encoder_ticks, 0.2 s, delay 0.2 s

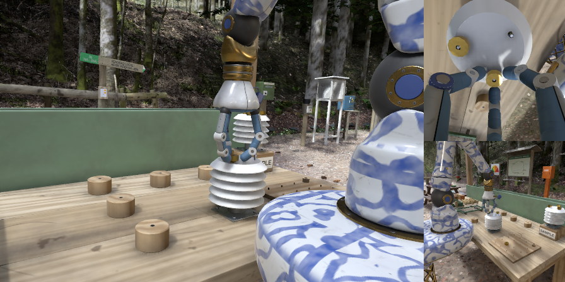R joints -10 6 -4 133 1 41 -162, 370 39 141, 0 0 -100, -98 21 0, 29, tips 0 -22 147, 19 11 146, -19 11 146. Torso joints 520. Camera -109 438 266, 80 -57 -16, -58 -82 4
1929,2116,2007,3560,2057,2515,210,29,0,-22,147,19,11,146,-19,11,146,520

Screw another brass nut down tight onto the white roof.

1929,2116,2007,3559,2057,2515,210,5,0,-16,147,14,8,147,-14,8,147,520
